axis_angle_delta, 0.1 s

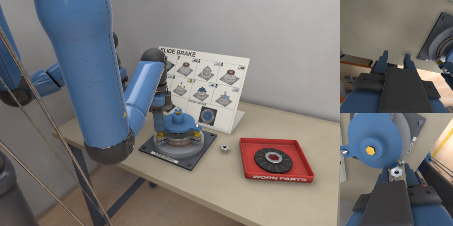R 368 -85 120, 0 0 -100, -77 -63 0, 45. L 367 126 152, 0 0 -100, 20 -98 0, 45. Base. Camera -140 -574 586, 65 56 -52, 63 -77 -4

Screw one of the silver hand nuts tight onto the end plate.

right position: 0.0 0.0 0.0; rotation: 0.00 0.00 1.00 29.5
left rotation: -0.54 -0.83 -0.15 0.1
base: 0.0 0.0 0.0
